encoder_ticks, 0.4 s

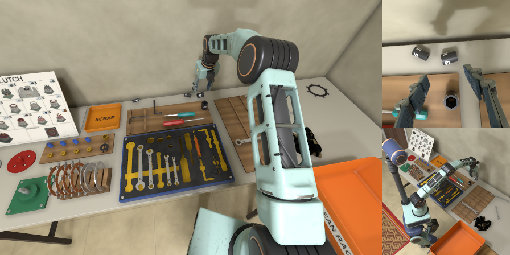R joints -17 59 14 58 -10 50 -10, 682 311 95, 20 16 -97, 63 -78 0, 70. Torso joints 352. Base. Camera -9 157 680, 58 18 -80, 30 -96 0
1851,2715,2206,2710,1934,2614,1929,70,352,0,0,2048

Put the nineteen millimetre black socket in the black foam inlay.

1844,2769,2206,2605,1933,2653,1915,70,352,0,0,2048
